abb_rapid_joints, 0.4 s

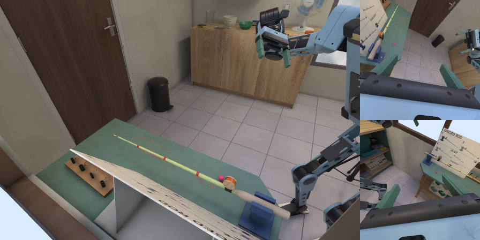R joints 43 63 13 136 -67 71 -45, 377 -226 288, 29 82 -49, 92 -10 38, 110. L joints 73 52 -14 140 -91 77 32, 410 153 311, 43 -74 -52, -72 -63 30, 110. Torso joints 397. Base. Camera 850 381 562, -14 -78 -61, -98 21 -5
T_ROB_R: MoveAbsJ [42.8,63.1,13.1,136.0,-67.2,71.5,-44.9], vmax, fine, tool0;
T_ROB_R: g_MoveTo 110.0;
T_ROB_L: MoveAbsJ [73.3,51.6,-13.9,139.9,-91.2,76.6,32.1], vmax, fine, tool0;
T_ROB_L: g_MoveTo 110.0;
Set_torso [397.0];
Set_base [0.0,0.0,0.0];

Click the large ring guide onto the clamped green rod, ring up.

T_ROB_R: MoveAbsJ [42.6,63.0,13.3,135.9,-67.1,71.6,-45.1], vmax, fine, tool0;
T_ROB_L: MoveAbsJ [73.7,51.4,-14.2,139.8,-91.5,76.7,32.3], vmax, fine, tool0;
Set_base [10.9,-26.0,1.8];
